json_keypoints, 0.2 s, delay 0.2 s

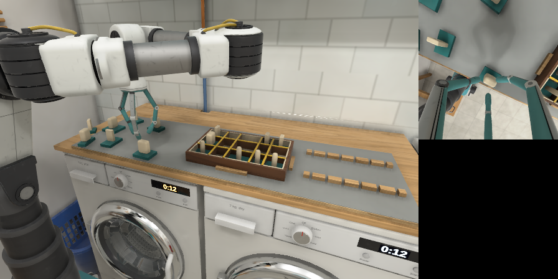R 333 -166 98, 0 0 -100, -5 -100 0, 43, tips 0 -28 199, 24 14 199, -25 14 199. Base. Camera -273 -678 427, 83 36 -43, 39 -92 -2
{"arm": {"points": [333.7, -165.7, 217.9, 335.2, -134.4, 97.8, 331.8, -197.7, 98.0], "thumb": [0.0, -28.1, 199.0], "index": [24.0, 14.0, 199.2], "middle": [-24.6, 14.1, 199.4]}, "base": [0.0, 0.0, 0.000]}

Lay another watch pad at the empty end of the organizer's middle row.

{"arm": {"points": [333.3, -164.9, 205.2, 335.3, -133.0, 85.3, 332.0, -196.3, 85.1], "index": [24.1, 14.1, 199.1], "middle": [-25.0, 13.9, 199.4]}, "base": [0.1, 0.0, 0.000]}
